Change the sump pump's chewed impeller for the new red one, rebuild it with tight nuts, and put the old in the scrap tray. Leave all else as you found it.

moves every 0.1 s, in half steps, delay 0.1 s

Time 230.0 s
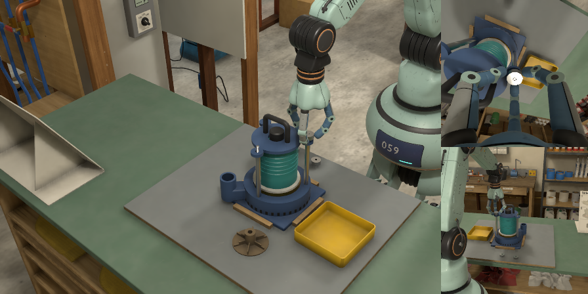C535 R544679508500600500567500425026t500478645i518510645m482510645e604576556

R500500500500424502500t500501502i504502502m496503502
R500500500500452500500t500504501m497502501
R500500500t500505497i492495496m507496497
Rt500515492i480488489m520488489
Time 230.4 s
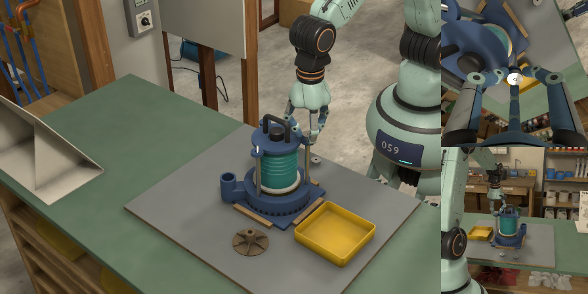C535 R544678508500600500592500461027t500481647i520512646m481511646e604576556

Rt500517490i477486487m523487487
Rt500523487i471483481m527484482
Rt500523487i472485481
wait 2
R500498500500540500500m526484482
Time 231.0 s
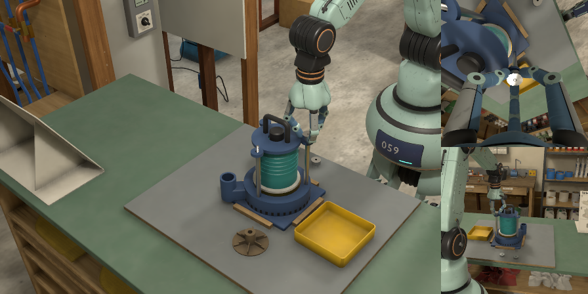C535 R544679508500600500592500461020t500483646i517508645m484509645e604576556

R500498500500582500500
R502498500500598500500
R502498500500600500500
R500498500500600500500
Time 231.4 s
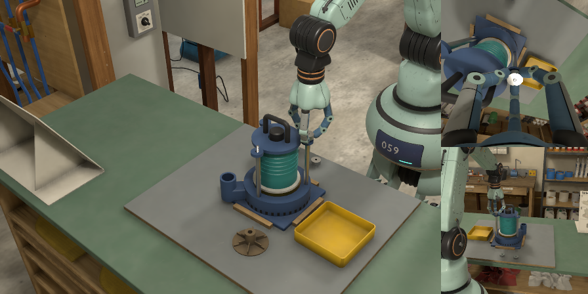C535 R544679508500600500556500417020t500483646i517508645m485509645e604576556

R500498500500594500500
R502498500500560500500t500522487i471488482m525483482
hold
Rm524481482
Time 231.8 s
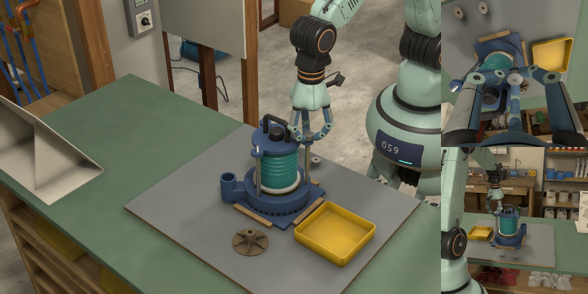C535 R544679508500600500506500400020t500483645i518507645m485510645e604576556

hold
Rt500517491i477491487m519486487
Rt500506498i491497497m507495497
Rt500499500i501500500m499501500
Rt500497500i503501500m498502500
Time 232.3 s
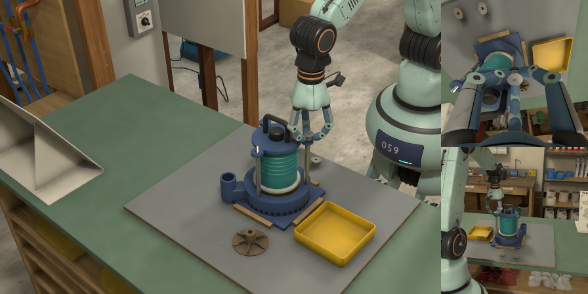C535 R544679508500600500506500400021t500482646i518507645m485510645e605576556

Rt500496500i503502500m497502500
R500500500
Rt500498500i501501500
Rt500498500i500501500m499500500
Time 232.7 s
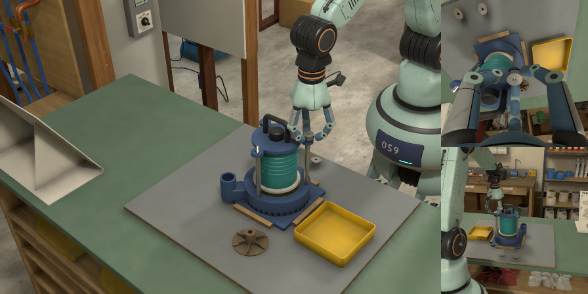C535 R544678508500600500505500400029t500478646i521509646m482513645e605576556

R500500500500494500500t500497500i501502500m498500500
R500500500500460500500i501503501m497500501
R500500500500422500500i501503501
R500500498500404500500t500499500m498500501
